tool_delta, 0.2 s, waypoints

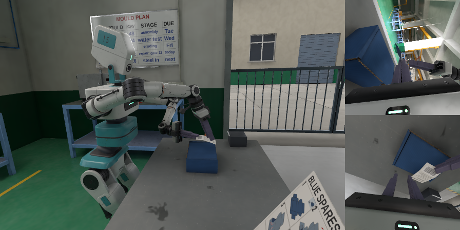R 183 356 969, 37 93 7, -19 0 98, 36. L 126 396 1086, 78 1 -63, 1 -100 -1, 0. Base. Camera 544, -1 23 97, 100 4 0

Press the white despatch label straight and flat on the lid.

R500510505 L479485498499500499501 B500500500
